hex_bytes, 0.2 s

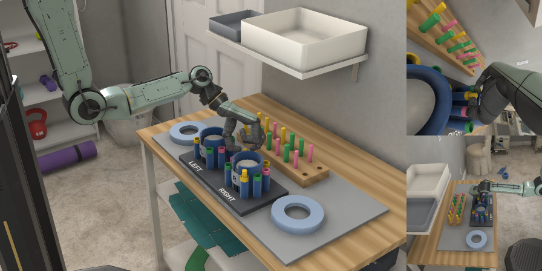R 104 742 1156, 6 87 -49, 100 -4 6, 10, tips 22 35 129, 23 77 131, 8 52 84, -14 48 75. Base. Camera 857, -2 51 86, 100 4 0

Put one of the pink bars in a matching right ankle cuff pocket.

7BB806787800800800E8A800800800800800800800811824800807813800800800
